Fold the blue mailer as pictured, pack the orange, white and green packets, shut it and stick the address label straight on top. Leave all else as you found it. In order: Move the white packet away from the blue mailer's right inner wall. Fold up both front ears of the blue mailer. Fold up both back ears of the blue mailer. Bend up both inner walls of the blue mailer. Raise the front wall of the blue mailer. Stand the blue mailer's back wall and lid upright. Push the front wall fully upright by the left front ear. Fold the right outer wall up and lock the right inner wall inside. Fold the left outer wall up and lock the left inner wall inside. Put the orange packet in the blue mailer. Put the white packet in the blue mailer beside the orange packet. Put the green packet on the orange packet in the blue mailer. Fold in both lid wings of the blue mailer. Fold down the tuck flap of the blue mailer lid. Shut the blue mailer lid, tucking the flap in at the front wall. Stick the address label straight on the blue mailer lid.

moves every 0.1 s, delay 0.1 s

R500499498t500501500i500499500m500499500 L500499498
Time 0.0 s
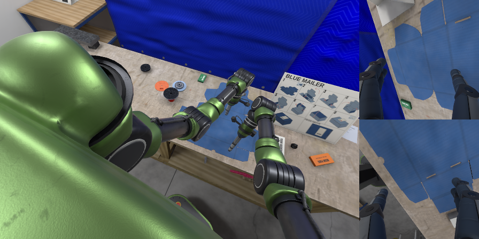C559 R575701342500600500569500572126t500425646i512574647m488574647e564622274 L578695397533588534439548437126t500575645i512426647m488426647e509632326 E544559

R502496504504499492500t500509500i500491500m500491500
R505489512509498481500t500512500i500488500m500488500
R512487511517495475500t500511500i500489500m500489500
R521489502525491477500t500510499i500490499m500490499
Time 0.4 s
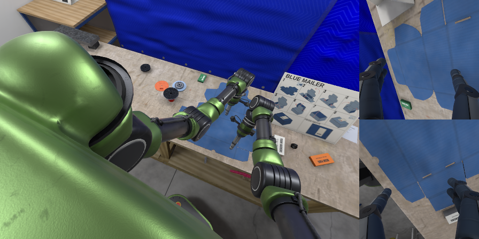C559 R576699345514599507567486573109t500436646i512562647m488562647e560627271 L578695397533588534439548437126t500575645i512426647m488426647e509632326 E544559

R530495489529486481500t500511500i500489500m500489500
R540499476532480483500t500508500i500495500m500495500
R547502466531475482500t500511501i500492501m500492501
R552503459528471479500t500503500i500496500m500496500
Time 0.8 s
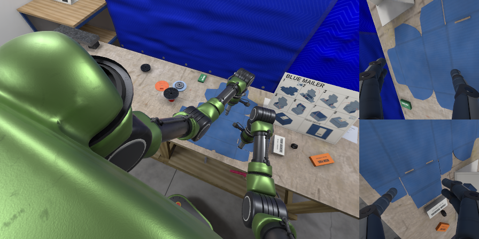C559 R588699342528587541548451573088t500447646i512553647m488553647e557645248 L578695397534588534439548437126t500575645i512426647m488426647e510632327 E544559

R554504453523469476500t500510500i500492500m500492500
R555504447515468473500t500499499i500501499m500501499
R554505442507467471500i500501499m500501499
R553504439498468470500i500502500m500502500
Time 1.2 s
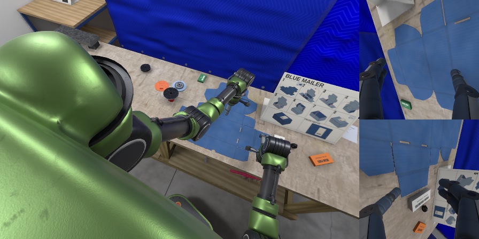C558 R605700328529569567507429570081t500451646i512550647m488550647e553654224 L578695397533588534439548437126t500575645i512426647m488426647e510632327 E544559

R551505436489469472500
R549504435480471476500
R547504433473472480500
R543504433467474486500
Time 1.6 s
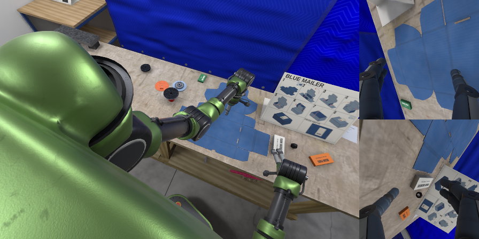C558 R620701308526571565465444575084t500449645i512550647m488550647e551656214 L578695397534588534439548437126t500575645i512426647m488426647e510632327 E544559

R540504433462476492500
R537503435460478498500
R534502437459479504500
R530502438459480510500
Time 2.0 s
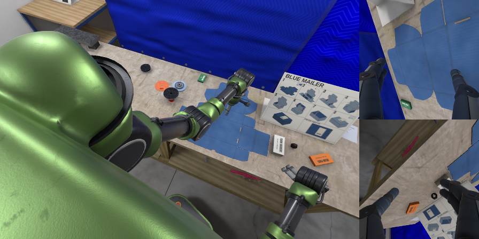C558 R632703287517591538443478579084t500449645i512550647m488550647e555656216 L578695397534588534439548437126t500575645i512426647m488426647e510632327 E544559

R527502440460481515500
R524502442461482519500
R520501449465484520500
R513500464475489516500
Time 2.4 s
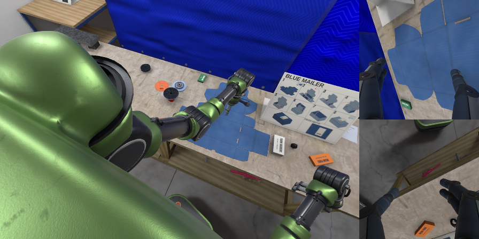C558 R639704269496600500429498571084t500449645i512550647m488550647e565653223 L578695397533588534439548437126t500575645i512426647m488426647e510632327 E544559

hold
hold
hold
hold
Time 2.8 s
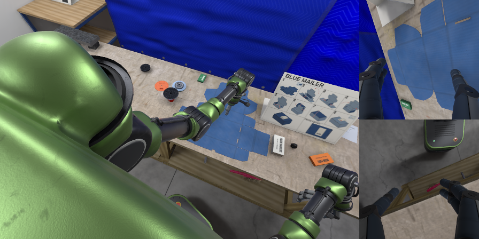C559 R640704263488598487426500567084t500449645i512550647m488550647e568651225 L578695397533588534439548437126t500575645i512426647m488426647e509632327 E544559

R499499499
B501500502
L499499500 B507500512
B517499528
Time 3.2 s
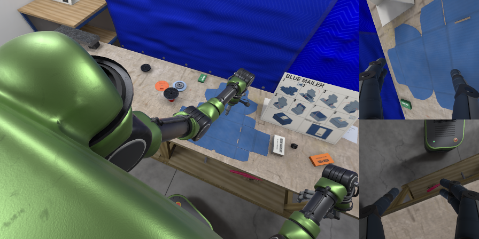C558 R641704264488598487426500567084t500449645i512550647m488550647e569651226 L578695397533588534439548437126t500575645i512426647m488426647e510632328 E544559

B528499545
B536500558
B541500566
B543500569
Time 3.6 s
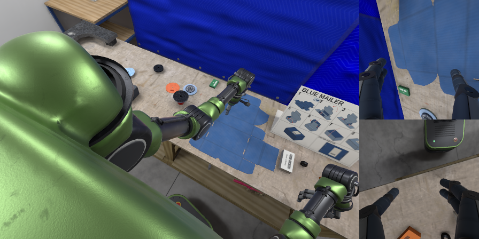C558 R641705264488598487426500567084t500449645i512550647m488550647e569651227 L578695398533588534439548437126t500575645i512426647m488426647e510632328 E544559

B541500568
B536501561
B529500549
B520500533
